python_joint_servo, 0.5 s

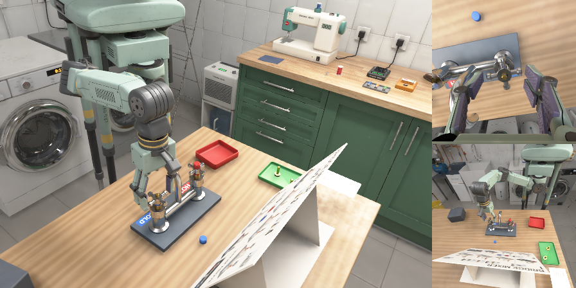R joints 65 115 -86 74 -67 100 6, 747 -238 125, 0 -1 -100, 11 -99 1, 70. Torso joints 599. Base. Camera 1291 -498 681, -65 52 -56, 59 80 6
arm.servo_j([1.131, 2.013, -1.502, 1.291, -1.170, 1.750, 0.105])
arm.gripper.move(0.070)
torso.move(0.599)
base.move(0.000, 0.000, 0.000)

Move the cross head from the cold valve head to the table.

arm.servo_j([1.131, 2.013, -1.503, 1.291, -1.169, 1.749, 0.113])
arm.gripper.move(0.048)
